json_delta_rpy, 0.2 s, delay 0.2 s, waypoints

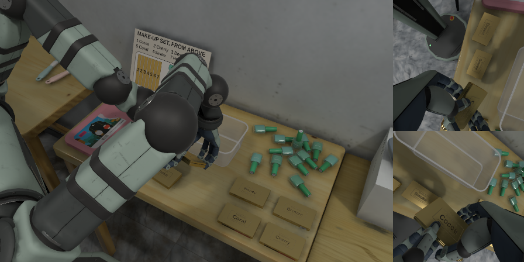R 453 -72 142, -69 -8 -72, 71 7 -70, 72, tips 13 -3 104, 18 82 105, 3 82 105, -10 82 102. L 425 -42 158, 75 4 -66, 66 6 75, 6, tips 14 -30 104, 17 -50 106, 4 -48 104, -11 -46 102. Base. Camera 180 -550 795, 37 60 -71, 85 -53 -1

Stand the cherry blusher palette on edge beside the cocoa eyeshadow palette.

{"right": {"position": {"x": 15.0, "y": -21.4, "z": 12.2}, "rotation": {"roll": -0.2, "pitch": 0.0, "yaw": 0.0}, "thumb": {"thumb_x": 0.1, "thumb_y": -0.3, "thumb_z": 0.0}, "index": {"index_x": -0.1, "index_y": -0.1, "index_z": -0.1}, "middle": {"middle_x": 0.1, "middle_y": -0.6, "middle_z": 0.0}, "ring": {"ring_x": 0.1, "ring_y": -0.2, "ring_z": 0.0}}, "left": {"position": {"x": -0.2, "y": 0.3, "z": -0.4}, "rotation": {"roll": 0.4, "pitch": -0.2, "yaw": 0.0}, "grip": 0.00, "thumb": {"thumb_x": 0.1, "thumb_y": -22.9, "thumb_z": -11.0}, "index": {"index_x": -0.5, "index_y": 16.8, "index_z": -7.1}, "middle": {"middle_x": 0.2, "middle_y": 5.8, "middle_z": -2.7}, "ring": {"ring_x": 0.4, "ring_y": 3.2, "ring_z": -1.3}}, "base": {"forward": 0.1, "left": -0.2, "turn_left": 0.0}}
